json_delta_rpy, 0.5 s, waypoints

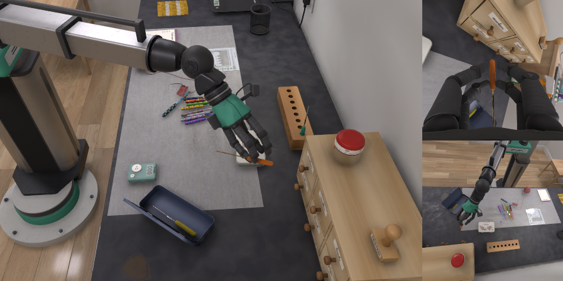R 518 917 169, 49 51 -71, 68 29 68, 15, tips 18 -15 146, 18 16 148, -18 12 145, -18 -12 145. Camera 1056 800 801, -68 2 -73, 5 100 -3

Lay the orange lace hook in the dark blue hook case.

{"arm": {"position": {"x": 55.0, "y": -67.9, "z": -19.9}, "rotation": {"roll": 6.6, "pitch": 24.5, "yaw": -22.4}, "thumb": {"thumb_x": 0.0, "thumb_y": 0.4, "thumb_z": -0.3}, "index": {"index_x": 0.0, "index_y": -0.3, "index_z": -0.1}, "middle": {"middle_x": 0.0, "middle_y": -5.2, "middle_z": -2.0}, "ring": {"ring_x": 0.0, "ring_y": 5.2, "ring_z": -2.0}}}
